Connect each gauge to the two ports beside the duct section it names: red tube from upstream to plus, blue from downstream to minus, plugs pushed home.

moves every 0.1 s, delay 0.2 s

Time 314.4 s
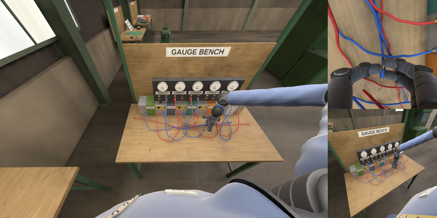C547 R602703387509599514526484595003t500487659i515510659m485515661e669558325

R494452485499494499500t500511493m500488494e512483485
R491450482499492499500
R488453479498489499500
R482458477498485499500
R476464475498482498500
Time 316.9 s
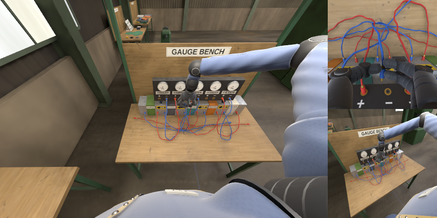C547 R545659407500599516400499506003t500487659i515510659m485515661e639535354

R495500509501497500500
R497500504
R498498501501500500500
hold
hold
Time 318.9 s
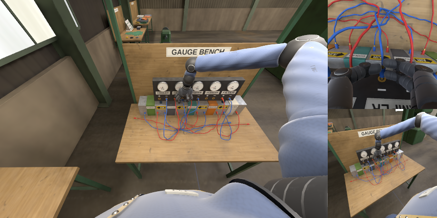C547 R542660421499598518400500497003t500487659i515510658m485515661e631536359

hold
hold
hold
hold
hold
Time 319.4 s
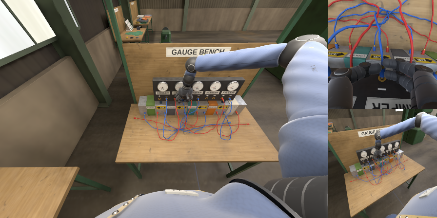C547 R542660421499598518400500497003t500487659i515510658m485515661e631536359

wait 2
R498497503t500516489i500490495m500484491
R498497505t500520486i500487493m500480489
R498498506t500521485i500487493
R498498505i500487493m500480489
R498498507m500479489
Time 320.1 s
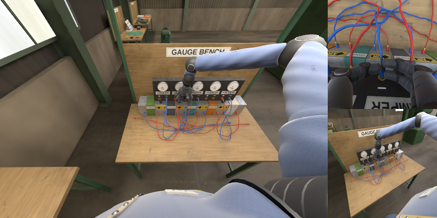C547 R542660422499598518400500497002t500487659i515508658m485515661e631536359

R498498508t500522484
R498499508
R498499508
R498498506
hold
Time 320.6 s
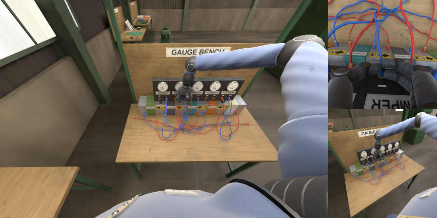C547 R542660425499598518400500497002t500486660i515507658m485515661e630536361

hold
R499498504
R499498502m500479488
R499498500t500515489i500494496m500485492
R499498499t500501497i500505500m500497496
Rt500492499i500513502m500506499
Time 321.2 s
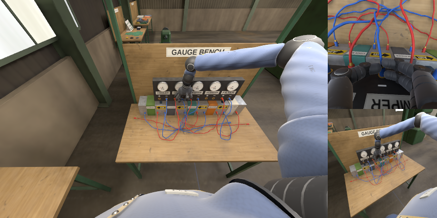C547 R542660425499598518400500497002t500487660i515507658m485515661e630536361

R499498499t500490499i500514502m500508499
R499497498t500489500m500509500
R499496497t500495500i500505501m500504500
R499495497t500499500i500501500
R499495498m500499500
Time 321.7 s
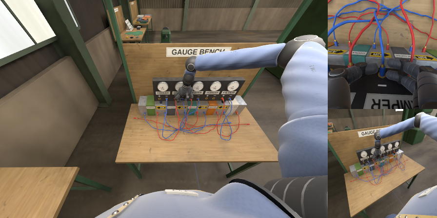C547 R542660424499598518400500497021t500478659i515521660m485521660e631536359

R499492497
R499487495
R499483490500501500500
R499480483500502500500e506491495
R500479474499503500500e508488493
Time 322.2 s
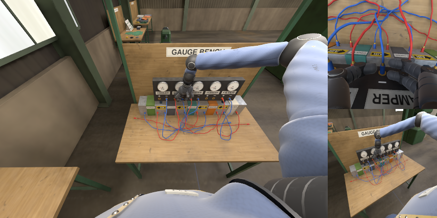C547 R542657423499598518400500497023t500477659i515522660m485522660e632535359

R503478468499504500500
R512482468499506500500
R522485472499509500500
R536491480499510499500
R548496488499511499500e535502472
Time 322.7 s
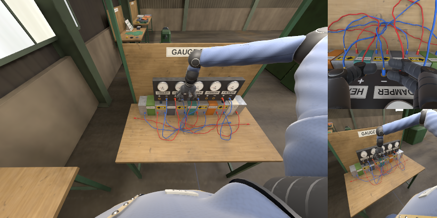C547 R545646410500598518400499504023t500477659i515522660m485522660e639529353

R556498494499513500500e537504468
R558499496499513500500e537506466
R559499496499513500500e534508466
R559499496499513500500e531508466
R559499497500513499500e531509465
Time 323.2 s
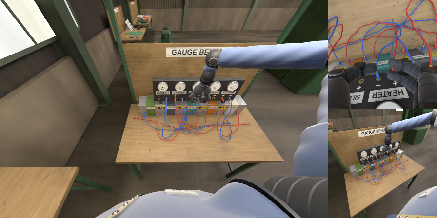C547 R571644404503599516403499525023t500477659i515522660m485522660e657530338

R560499497500513499500e527508466
R560499497500513500500e525508466
R560500497500513500500e522510468
R560499496500513499500e521508468
R559499496499513499500e518509471
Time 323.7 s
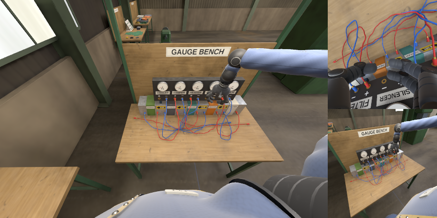C547 R604645404507599514412499548023t500477659i515522660m485522660e673534319

R559498497499514500500e515509474
R559499497500513500500e514509474
R560499497500513499500e513507475
R559499496500513499500e510506479
R559499496500513499500
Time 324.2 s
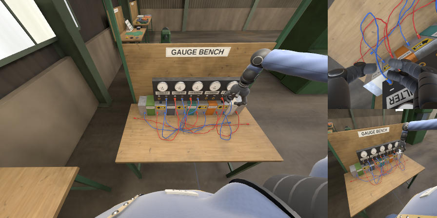C547 R637645403509599511427499568023t500477659i515522660m485522660e682538303

R558500497500513499500
R557504497500513500500
R553511497500513500500
R548521497500513499500e500504500
R541531498500513499500
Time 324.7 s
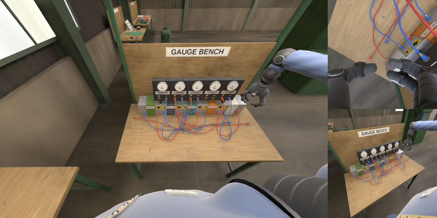C547 R669646402510599508446499584023t500477659i515522660m485522660e687541293

R531541499500513499500
R522549499501513499500
R515552499501513499500
R510553499501512500500e491510522
R506551500501511500500
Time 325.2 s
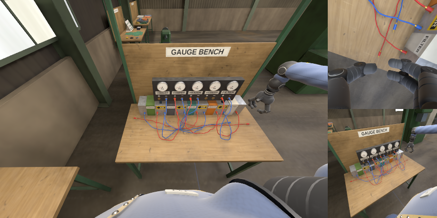C547 R690666401512599504468500595023t500477659i515522660m485522660e686545295

R505546500501509500500
R505541500501507500500
R505536501501506500500
R506533500501505500500
R505530500501504500500
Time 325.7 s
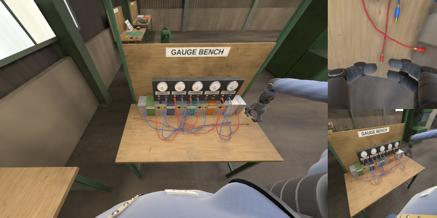C547 R696695401512599501488501599023t500477659i515522660m485522660e680554307

R505525500501504500500e489514518
R503519501501503500500
R502511500
R501505499501501500500
hold
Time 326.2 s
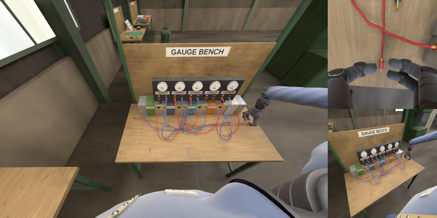C547 R699709402512599500495500600023t500477659i515522660m485522660e677558312

hold
hold
hold
R498501498
R497504497499499499500
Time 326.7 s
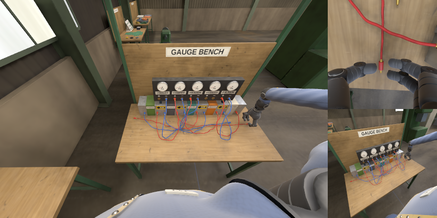C547 R699711402512599501496499600023t500477659i515522660m485522660e676559313

R496507497
R496509498
R498510498
R499509499t500504500i500496500m500496500
R499507498t500502499i500498499m500498499
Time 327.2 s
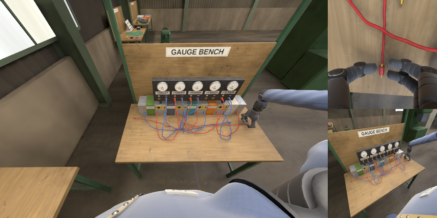C547 R698716402513599500495501600023t500477659i515522660m485522660e675562315

R499503499t500503500i500497500m500497500
R499501498t500502499i500498500m500498499
Rt500506497i500495499m500495498
Rt500506497i500495499m500494498
Rt500508496i500494498m500493497
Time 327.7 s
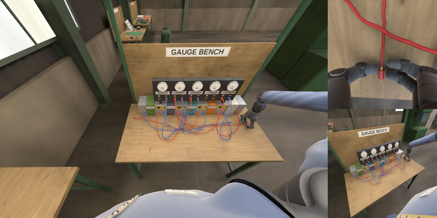C547 R699718402512599500495500600016t500480658i515518658m485518659e674563316

Rt500507498i500494499m500494498
Rt500507497i500495499m500494498
Rt500507497i500495499m500494498
R499495499t500507496i500495499m500493498
R499491499t500508496i500495499m500492498
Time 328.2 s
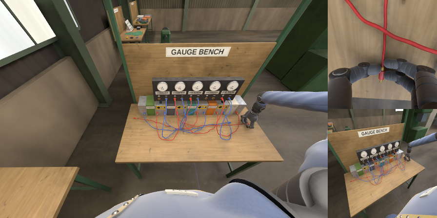C547 R699718402512599500495500600005t500486657i515512657m485514658e674563315

R499486499t500507497m500493498
R499483498t500504498i500498500m500495499
R499483498t500503498i500499500m500496499e499494503
R499485498t500504498i500499500m500495499e498495505
R499490500e497500505
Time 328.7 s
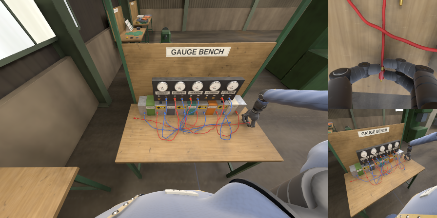C547 R698713402513599501495500600004t500486658i515511658m485514659e676561313

hold
hold
hold
R498496497
R497493494
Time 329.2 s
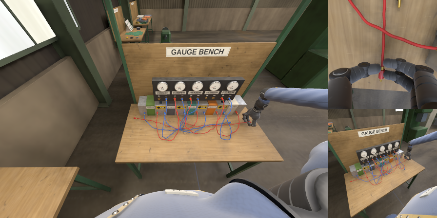C547 R698711402513599500495500600004t500485658i515511659m485513660e676559313

R496488490500499500500
R494483484
R491478477500498500500
R487474470500496500500
R482472463500493500500t500505497i500497499m500495498
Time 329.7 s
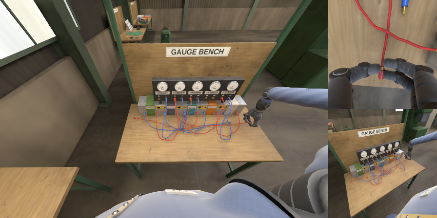C547 R697705397513599501494500600004t500485658i515511659m485513660e680556307

R478472459500492500500t500506497i500496498m500494498
R475474455499490500500t500507496i500495498m500493497
R472476453499488500500t500509495i500494497
R468479452499487500500t500510495i500494497m500491496
R465481452499487500500t500511494i500493497
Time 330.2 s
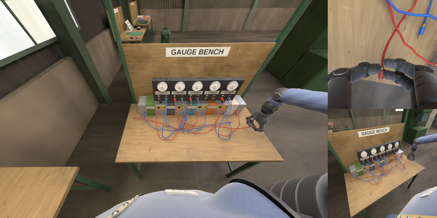C547 R684690374513599504476500597004t500486658i515510659m485513660e692552277

R461483455499487500500m500490496
R458486456499487501500i500493496
R456488458499487501500t500511493m500489495e503504469
R454489459499487500500e503505473
R452489463499487500500
